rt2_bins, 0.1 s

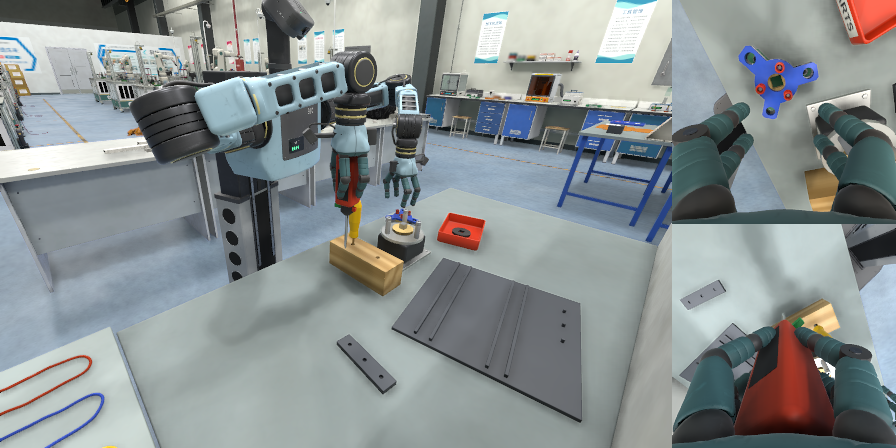R 369 -223 256, 0 1 -100, -65 76 1, 16, tips 20 -15 129, 19 17 130, -19 19 131, -19 -17 130. L 399 128 121, 0 0 -100, 80 -60 0, 66, tips 19 41 131, 19 -41 131, -19 -41 131, -19 41 131. Base. Camera 610 -782 476, -39 81 -44, 90 44 2

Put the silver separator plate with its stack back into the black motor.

0 128 128 128 128 128 128 252 128 128 128 128 128 128 128 128 128 128 128 128 127 131 124 129 128 118 104 128 128 128 128 128 128 128 128 128 128 128 128 128 128 128
